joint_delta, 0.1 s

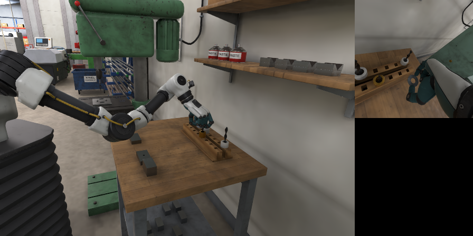R joints 39 34 72 -9 -100 78, 495 -593 137, 13 -1 -99, -12 -99 -1, 18, tips 17 24 107, 17 69 108, 6 45 64, -10 41 58, -21 41 52. Torso joints 388. Camera -329 -813 489, 87 35 -34, 38 -92 3

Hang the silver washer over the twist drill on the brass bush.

R592456385461587425485t500502499i501495499m500500500r500499500l500500500
